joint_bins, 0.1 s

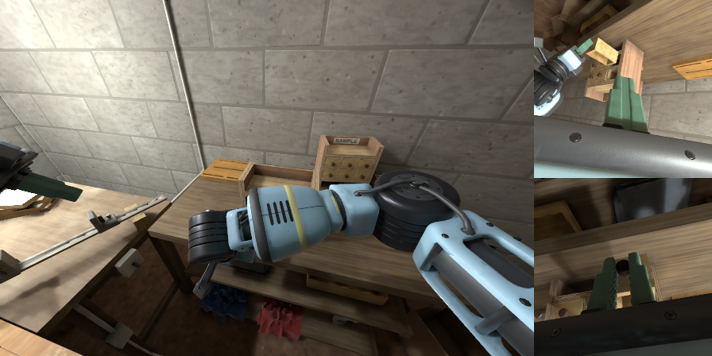R joints 117 -1 -99 96 63 -92 113, 484 61 899, 46 -12 -88, 25 97 0, 14. L joints 73 63 -7 100 109 -99 -36, 478 373 1105, 26 -66 -71, 93 36 0, 0. Torso joints 405. Base. Head -1 35. Camera 203 -2 1327, 82 -2 -57, -2 -100 0

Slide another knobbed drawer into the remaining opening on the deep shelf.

128 128 126 128 125 128 129 0 128 128 128 128 128 128 128 0 128 128 128 128 128 128
